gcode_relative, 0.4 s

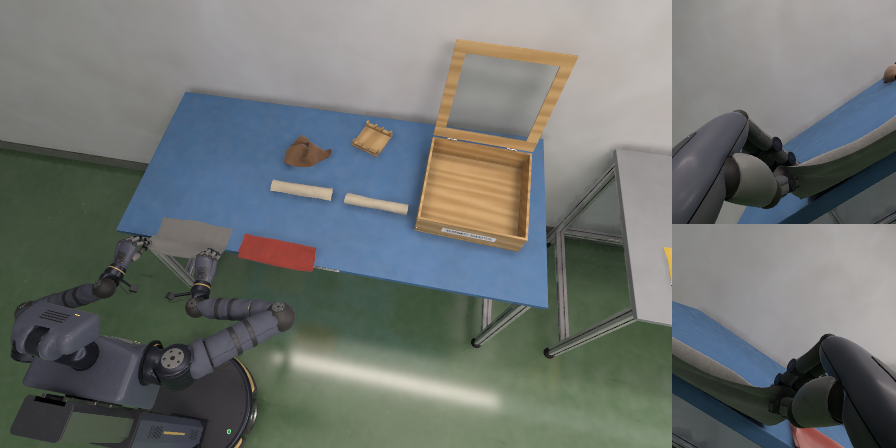R 493 -130 920, 74 9 -66, 66 5 75, 0, tips 15 38 126, 22 52 126, 3 50 127, -13 47 122, -28 49 109. L 505 126 920, 74 -14 -66, -65 9 -75, 0, tips 16 -38 125, 24 -49 125, 5 -47 126, -12 -47 122, -28 -49 109. Base. Camera -43 -752 2341, 46 11 -88, 16 -99 -4

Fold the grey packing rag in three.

T1 G91 G1 X-6.2 Y0.1 Z8.7 A0.2 B2.8 C0.0 S0.2
T2 G91 G1 X-7.3 Y-0.3 Z9.0 A0.2 B3.1 C0.0 S0.0
